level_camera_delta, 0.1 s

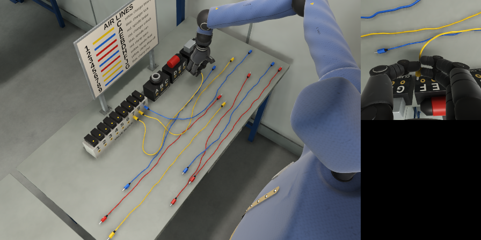R 93 1303 1184, -6 100 6, -73 -1 -68, 0, tips 0 -12 158, 15 7 159, -15 10 160. Base. Camera 2230, 0 83 56, 100 0 0

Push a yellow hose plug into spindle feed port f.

R489511509502478501500t500503498i500498499m500495498 B500500500
